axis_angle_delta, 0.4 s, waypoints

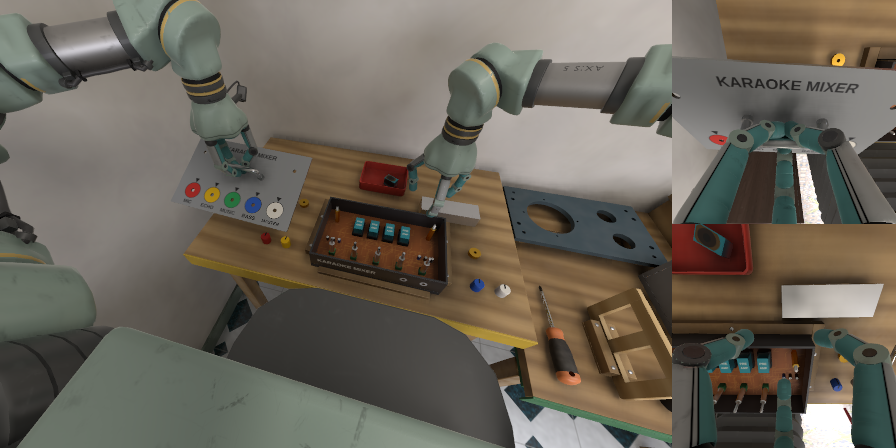R 525 -89 103, 0 0 -100, -49 -87 0, 75, tips 0 -46 146, 39 22 147, -40 23 147. L 441 324 161, 0 0 -100, 50 -87 0, 0, tips 0 7 146, 5 -2 146, -6 -3 145. Base. Camera 99 20 494, 59 16 -79, 25 -97 0

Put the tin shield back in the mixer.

right position: 5.6 -6.4 -2.5; rotation: -0.87 -0.47 -0.13 0.2; gripper: 7.6; thumb: 0.0 0.0 0.0; index: 0.0 0.0 0.0; middle: 0.0 0.0 0.0
left position: 0.0 0.1 0.1; gripper: 1.0; thumb: 0.0 -1.6 -1.0; index: -2.0 1.1 -1.5; middle: 1.9 1.0 -1.4
base: 0.0 0.0 0.0
